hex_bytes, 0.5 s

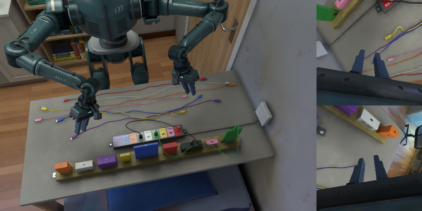R -325 907 453, -34 84 -43, -51 -55 -66, 23. L 147 898 641, 33 91 -24, -74 41 53, 23. Base. Camera 1052, 0 85 53, 100 0 0

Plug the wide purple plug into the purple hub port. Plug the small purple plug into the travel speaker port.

6597A492F7DF717365C9D59E6CC9B481C656BD5C9F800800800
